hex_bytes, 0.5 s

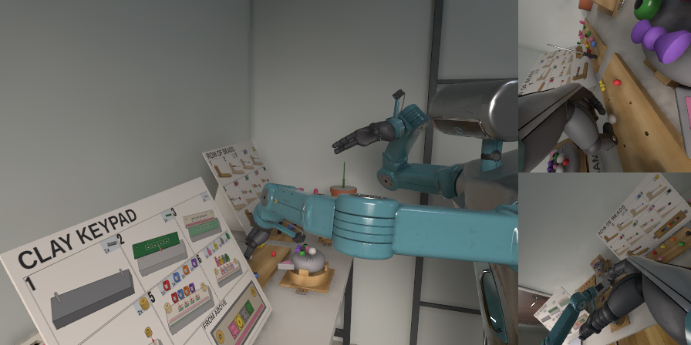R 255 96 1011, -55 12 -83, -75 39 54, 96, tips 15 -12 123, 21 106 124, 4 106 125. L -34 380 925, -52 85 5, -10 0 -99, 10, tips 17 -29 106, 18 -65 108, 6 -43 74. Camera 408, 0 18 98, 100 0 0

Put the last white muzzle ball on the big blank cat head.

8008008008008008000008008008008008008008008008008417FE8647EE8017E8E64800800800800800800800800800
